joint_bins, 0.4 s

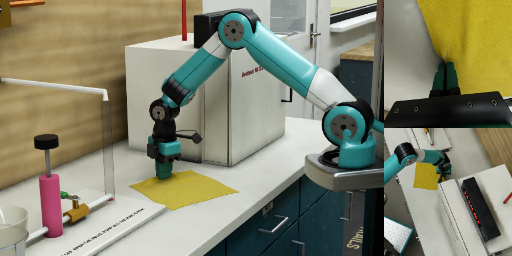R joints 38 46 97 2 34 -59, 623 -418 20, 3 -6 -100, -35 94 -7, 2. Torso joints 679. Camera 976 1261 610, -24 -93 -26, -97 26 -1

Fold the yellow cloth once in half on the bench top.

104 107 177 165 53 141 8 128
